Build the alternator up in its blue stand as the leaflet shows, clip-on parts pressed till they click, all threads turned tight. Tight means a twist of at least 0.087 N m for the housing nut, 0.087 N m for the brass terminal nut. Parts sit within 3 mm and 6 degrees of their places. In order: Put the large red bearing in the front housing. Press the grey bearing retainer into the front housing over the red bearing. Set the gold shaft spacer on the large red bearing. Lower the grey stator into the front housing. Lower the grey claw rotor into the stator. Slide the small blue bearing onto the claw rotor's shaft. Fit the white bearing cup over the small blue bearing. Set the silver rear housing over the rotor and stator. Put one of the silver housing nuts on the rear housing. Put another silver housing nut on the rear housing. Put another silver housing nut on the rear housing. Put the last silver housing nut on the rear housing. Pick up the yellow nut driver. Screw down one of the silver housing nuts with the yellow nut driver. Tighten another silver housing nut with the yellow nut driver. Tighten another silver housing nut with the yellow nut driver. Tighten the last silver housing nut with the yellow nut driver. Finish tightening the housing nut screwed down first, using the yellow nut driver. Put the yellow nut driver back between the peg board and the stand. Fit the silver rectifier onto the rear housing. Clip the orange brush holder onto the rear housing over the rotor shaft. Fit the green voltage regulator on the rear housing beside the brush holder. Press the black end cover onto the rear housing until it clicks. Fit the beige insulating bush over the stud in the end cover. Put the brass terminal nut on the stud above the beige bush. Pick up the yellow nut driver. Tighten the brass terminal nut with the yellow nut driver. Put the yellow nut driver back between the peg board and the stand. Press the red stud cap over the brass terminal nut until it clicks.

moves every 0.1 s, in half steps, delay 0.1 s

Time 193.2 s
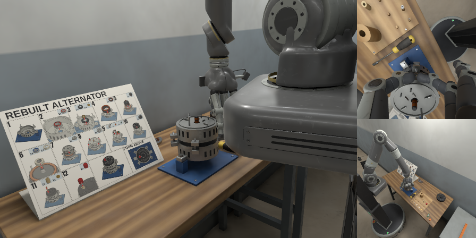C519 R530571459500600500520500402003t500485658i530598675m500511660r470595676e530415412

hold
hold
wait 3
R500504500
R502510499
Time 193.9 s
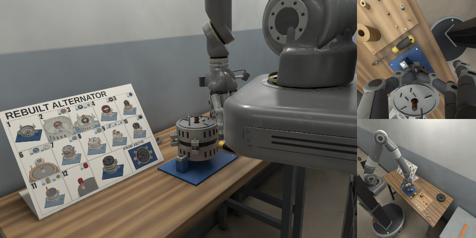C519 R530572459500600500520500402003t500485658i530598675m500511660r470595676e529416413

R502514499
R501516497
R499516498
R500514500
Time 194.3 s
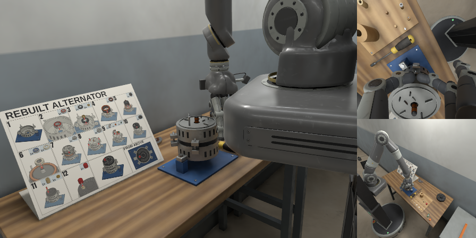C519 R530575459500600500520500402003t500485658i530598675m500511660r470595676e529417415

R501510502
R500506500i500499500m500495498
hold
hold
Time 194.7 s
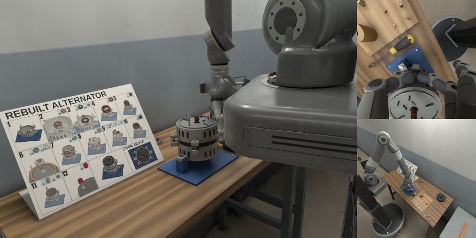C519 R530577459500600500520500402003t500485658i530597676m500511660r470595676e528418417

Rt500502499m500497499
R500500500t500499500m500499500
Rt500498500m500502500
Rt500497500m500503500
Rt500496500m500504500
R500498500t500498500i500512494m500504500r500512494
R500496500i500517490m500503500r500517491
R500496500i500519488r500517490
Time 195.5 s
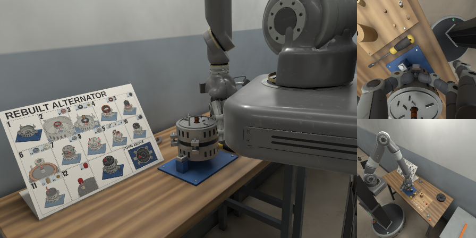C519 R530577459500600500520500402010t500482658i530603673m500515660r470601673e528418417

R500494500i500514490r500516489
R500494500i500512491r500513490
R499494498i500508493r500510492
Rr500506495
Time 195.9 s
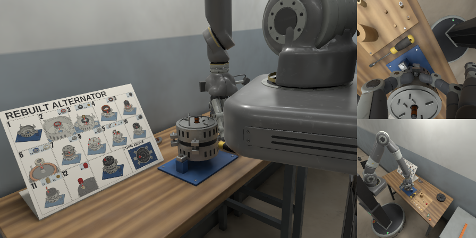C519 R530576459500600500520500402011t500481658i530619662m500516660r470618662e528418416

R500498500
Ri500505496
Ri500505496
hold
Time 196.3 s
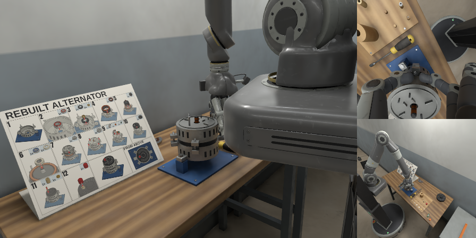C519 R530575459500600500520500402012t500481658i530620661m500516660r470624657e528417415

Rt500499500i500503497m500501500
R500496500
R503492501
R508488504
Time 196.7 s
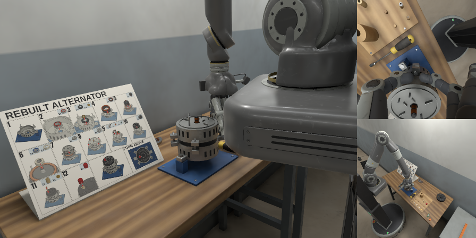C519 R530575459500600500520500402012t500481658i530624657m500517660r470624657e528417415

R515488508
R531494517500498500500
R547504527500496500500
R564520534500496500500
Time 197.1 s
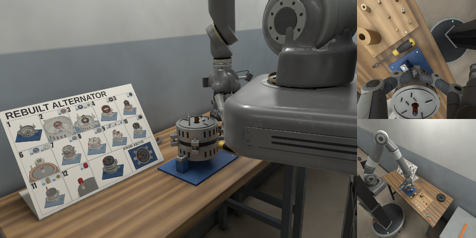C519 R534572461500600500521500402013t500481658i530625657m500517660r470624657e530416415

R574534541500496500500
R579540544500496500500e550532562
R579540544502494499500e555534560
R579540544502494499500e554538556
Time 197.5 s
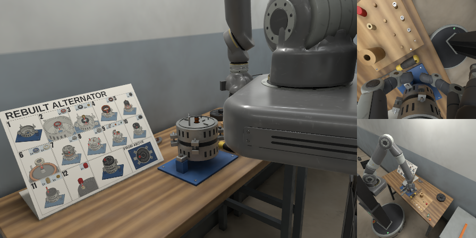C519 R549579470500600499524499403013t500481658i530625657m500517660r470624657e539422427

R577542542500496500500
R569542537
R556538530502498499500
R538532521
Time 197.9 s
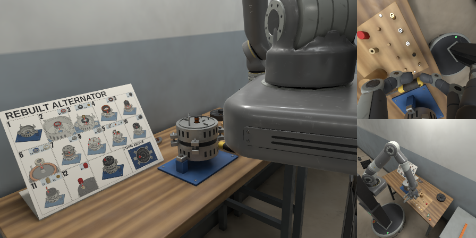C519 R566589479500600499528499404013t500481658i530625657m500517660r470624657e550431439

R523524513502498499500
R511514507
R503508501
hold
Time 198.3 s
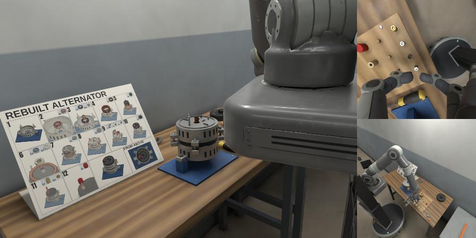C519 R572594483500600499529499404013t500481658i530625657m500517660r470624657e554436444

hold
hold
R499506498
R499512498
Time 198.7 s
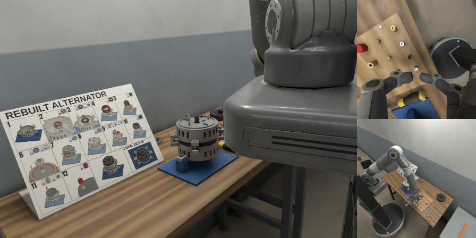C519 R572595483500600500529500404013t500481658i530625657m500517660r470624657e555437444

R500518500
R502524499
R502526499
R500520500
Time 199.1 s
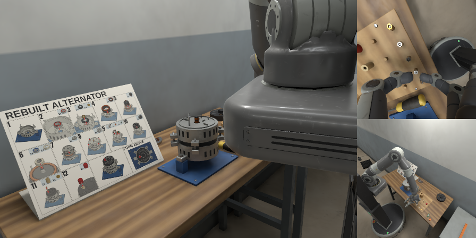C519 R573600483500600500529500404013t500481658i530625657m500517660r470624657e556440447

R500514500
R500506500
R500502500
hold
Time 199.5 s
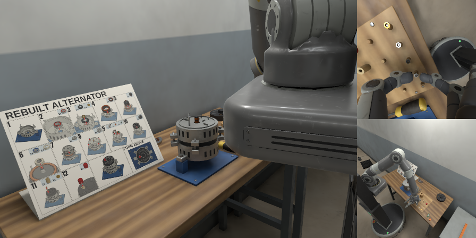C519 R573602483500600500529500404013t500481658i530625657m500517660r470624657e556442448

hold
Rt500504500m500496500
Rt500505500m500495500
Rt500505500m500495500
Rt500504500m500495500
Rt500504500m500495500
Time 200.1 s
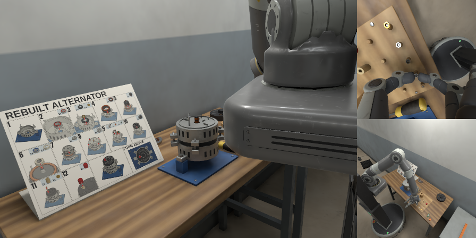C519 R572602483500600500529500404003t500485658i530625657m500512660r470624657e556442448

Rt500501500m500498500
Rt500500499i500498501m500497498r500499501
Rt500502497i500493506m500494496r500494505
Ri500493506r500493506
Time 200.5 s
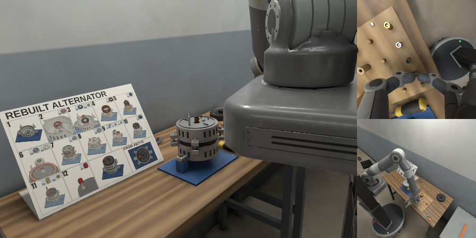C519 R573602483500600500529500404003t500485658i530623658m500511660r470624658e556442448

Rt500504498i500492506m500494497r500493506
Ri500492506r500492506
Ri500492506r500492506
Ri500492505r500492506
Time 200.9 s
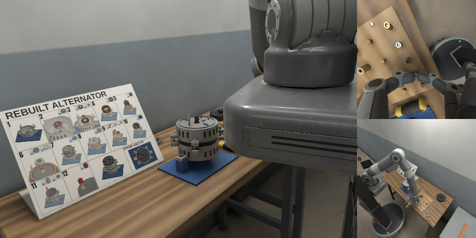C519 R572602483500600500529500404003t500485658i530614665m500511660r470615665e556442448

Ri500492505r500492505
R500496500i500492505r500493505
R500492500i500492505r500496503
R497480499500498500500i500492504r500496502
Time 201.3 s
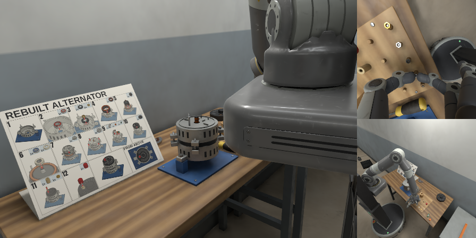C519 R572601483500600500529500404003t500485658i530604672m500511660r470606671e556441448

R491470499500496500500i500493504r500501499
R476460497500488500500
R460452494500476500500i500496502
R441450492500466500500e471460463
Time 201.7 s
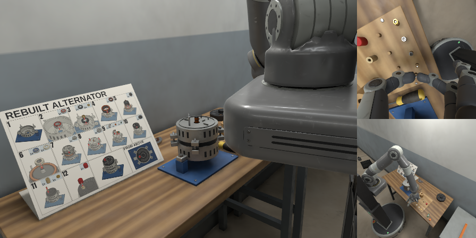C519 R569594482500600500536500407003t500485658i530597676m500511660r470602674e553437444

R424452491498456501500e467462462
R415454490498450501500e460466462
R408456490500448500500e460468461
R406456489500448500500e464470459
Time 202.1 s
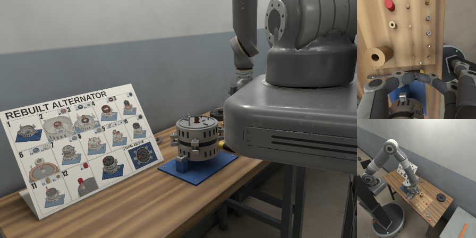C519 R551583480500600500566500425003t500485658i530595676m500511660r470602674e546428435

R408456490498448501500e468474460
R408456490498448501500e473476462
R408458490500448500500e476478464
R413462491500450500500e480482471
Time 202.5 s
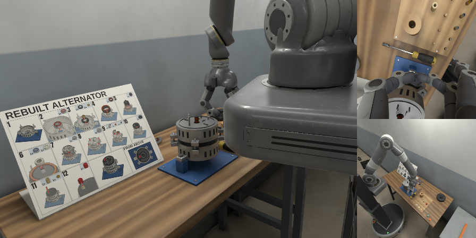C519 R531573478500600500591500458003t500485658i530595676m500511660r470602674e538421426

R419470491498454501500
R437484493498464501500
R454500494498474501500
R472512497501484502500
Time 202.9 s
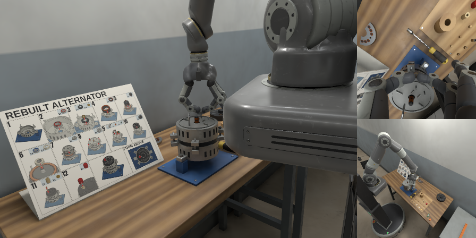C519 R515568475501600500599499489003t500485658i530595676m500511660r470602674e534419421

R487520498501492502500
R496516499
R500508500
hold
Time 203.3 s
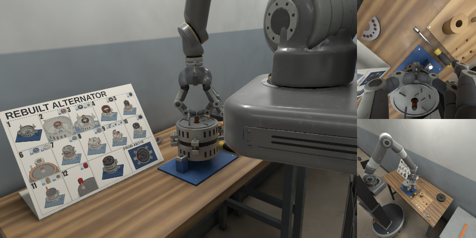C519 R512571475500600500600500495003t500485658i530595676m500511660r470602674e532421423

R500502500
hold
hold
hold
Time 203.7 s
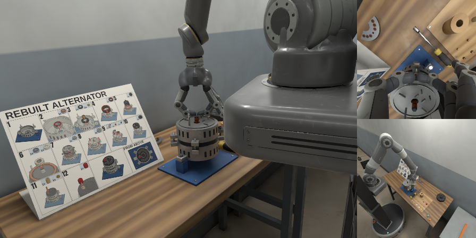C519 R512572475500600500600500494003t500485658i530595676m500511660r470602674e532421423

R500502500
R501506502
R501512502
R503516501
R502516499
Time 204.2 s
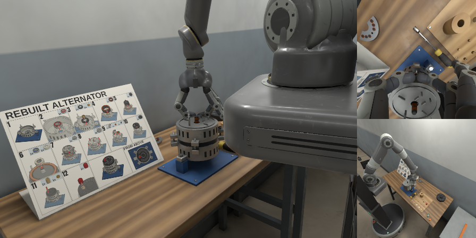C519 R512574475500600500600500495003t500485658i530595676m500511660r470602674e532422424

R500514500
R500510500
R500506500
R500504500
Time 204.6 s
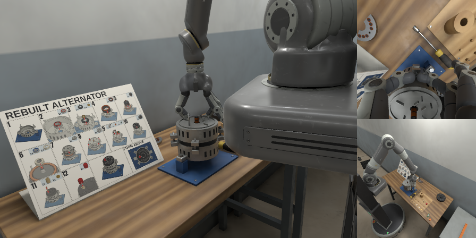C519 R512577475500600500600500495003t500485658i530595676m500511660r470602674e531424426

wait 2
R500500500t500502499m500497499r500503498
R500498500t500500501m500499500r500501500
Rt500498500m500502500
Rt500497500m500503500
Rt500495500i500502499m500506500r500502499
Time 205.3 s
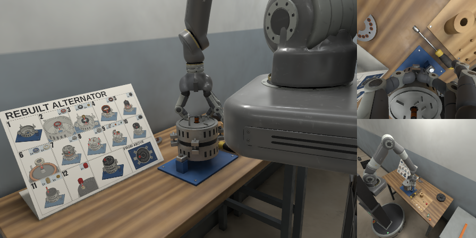C519 R512576475500600500600500494003t500485659i530595676m500511660r470602674e531424426

Rt500497500i500516492r500512492
R500498500i500519489r500516489
R500496500i500518489r500512491
R500494500i500512491r500507495
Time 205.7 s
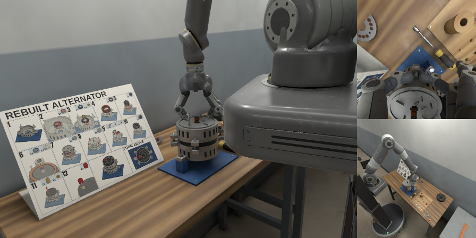C519 R512576475500600500600500494012t500481658i530607671m500516660r470610669e531424426

R500494500i500512491r500505496
R500494500i500509493r500505496
R500496500i500506495r500505496
Rr500505496
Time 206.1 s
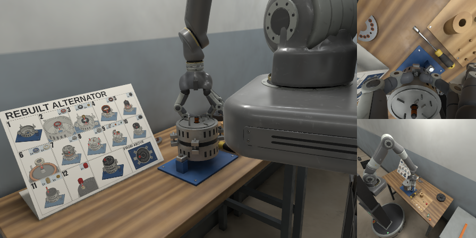C519 R512575476500600500600500494013t500481658i530622659m500517660r470617664e531423425

Ri500501499r500505496
Rr500505495
Rr500504496
Ri500502498m500501500r500504496
R500496500r500503497
R502490499
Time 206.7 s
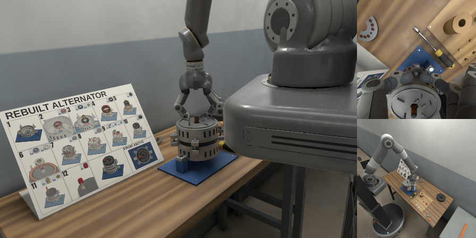C519 R512575476500600500600500494013t500481658i530623658m500517660r470620661e531423425

R509486501
R520484504500502500500r500503497
R540488508500504500500r500503497
R559494512500504500500r500503497
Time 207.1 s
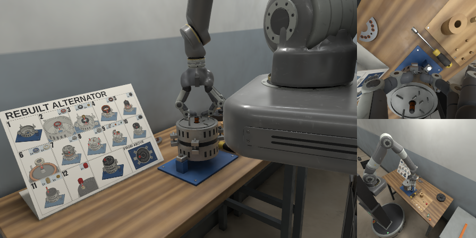C519 R515572476500600500600500494014t500481658i530623659m500518660r470619662e534421423

R577508517500506500500r500506494
R591518521500508500500
R597524519500506500500e552514529
R597524521500506500500e554516529
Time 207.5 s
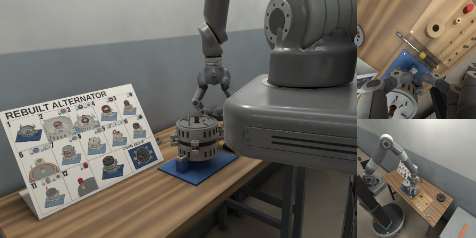C519 R530573480500600500599500489014t500481658i530623659m500518660r470618663e540421427

R597524521500508500500e551518528
R597526519499508498500e551520528
R599526520499508498500e551522528
R597526519500508500500
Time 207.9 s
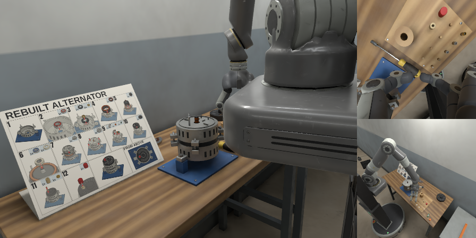C519 R552579484500600500599500484014t500481658i530623659m500518661r470619662e553426433

R590526519502506499500
R581530518502506499500
R565536512
R547538510502504499500
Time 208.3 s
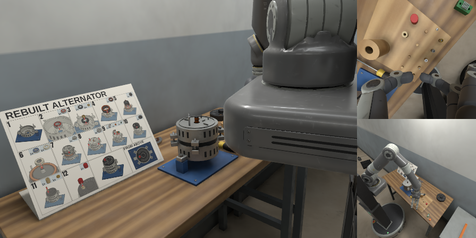C519 R573585489500600500598500479014t500481658i530623659m500518661r470619662e564432439

R525536507
R509530501
R502520499
R500510500
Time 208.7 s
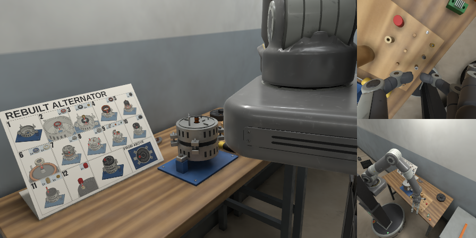C519 R579594490500600500597500477014t500481658i530623659m500518661r470619662e569438444

hold
hold
hold
R500504500
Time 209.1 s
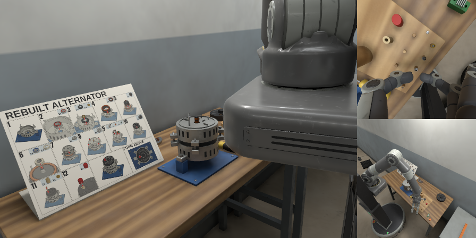C519 R579595490500600500597500477014t500481658i530623659m500518661r470619662e569439444

R500510500
R500520500
R500524500
R499524498
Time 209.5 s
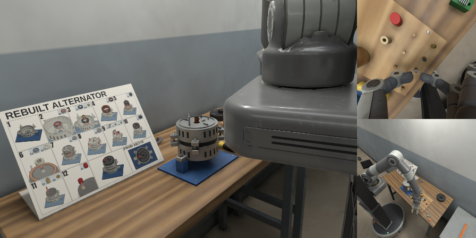C519 R579598490500600500597500477014t500481658i530623659m500518661r470619662e569440446

R500520500
R500514500
R500508500
hold
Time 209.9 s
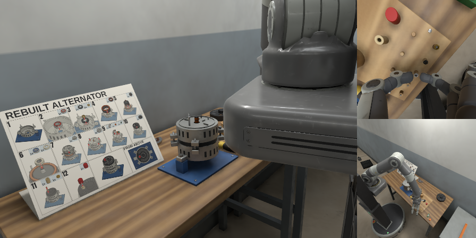C519 R579602490500600500597500477014t500481658i530623659m500518661r470619662e569444448

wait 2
Rt500505500i500502498m500494500
hold
Rt500505500
Rt500504499m500494499
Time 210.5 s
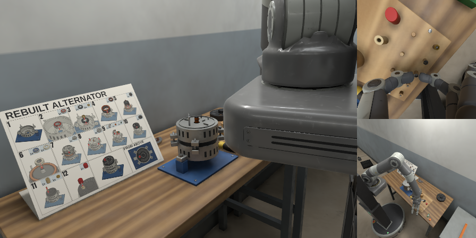C519 R579602490500600500597500477007t500483658i530622659m500514661r470619662e569444448

Rt500504500m500494500
Rt500499499m500499499
Rt500501498i500501499m500496497r500504496
Rt500503497i500496503m500494496r500499500
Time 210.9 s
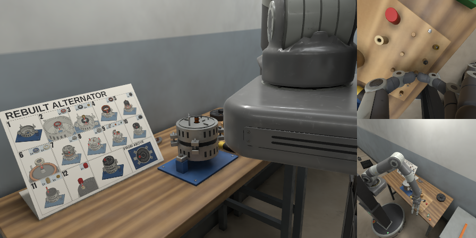C519 R579602490500600500597500477003t500485659i530622659m500511661r470619662e569444448

Ri500492506m500495497r500496503
Rt500504498i500492506m500494497r500495504
Ri500495504r500496503
Ri500498501r500498502
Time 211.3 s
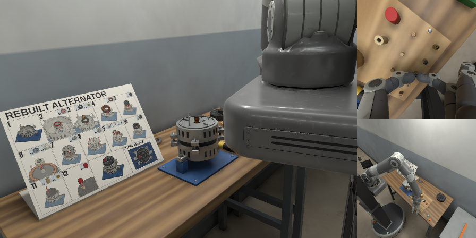C519 R579602490500600500597500477003t500485658i530611668m500511660r470612668e569444448

Rr500498501
R499498498
R499494498
R500486500i500504497r500502499
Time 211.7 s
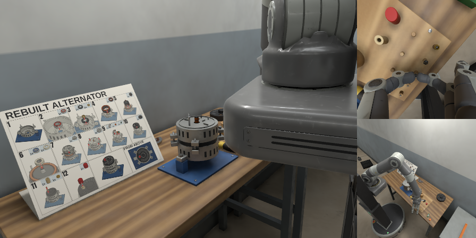C519 R579602490500600500597500477003t500485658i530604673m500511660r470606671e569444448

R500476500
R497464497498498501500
R490452495498494501500
R476446491500486500500e489458468
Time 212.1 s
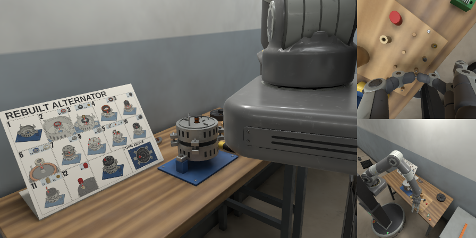C519 R579597490500600500598500478003t500485658i530602674m500511660r470606671e569440445

R459446484500474500500e484454463
R442450477500464500500e475456462
R426454472500456500500e469458464
R417458466497450499500e469460462
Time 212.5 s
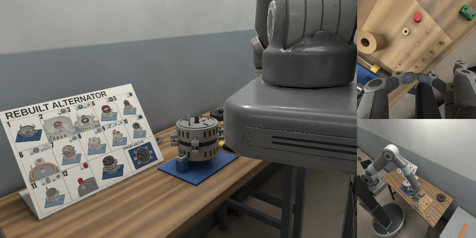C519 R570585487500600501600500497003t500485658i530602674m500511660r470607671e565430437

R415460465497446499500e469464462
R413460465498448501500
R413460465498448501500
R415460465498446501500
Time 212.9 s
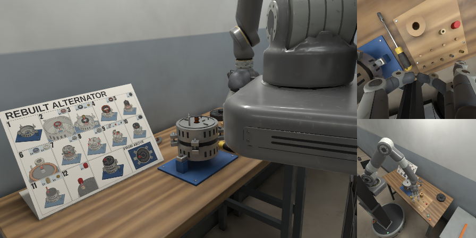C519 R552575479500600501593499536003t500485658i530602674m500511660r470607671e557421428

R413460465498446501500
R415460465498448501500
R415460465498448501500
R413460465499448503500
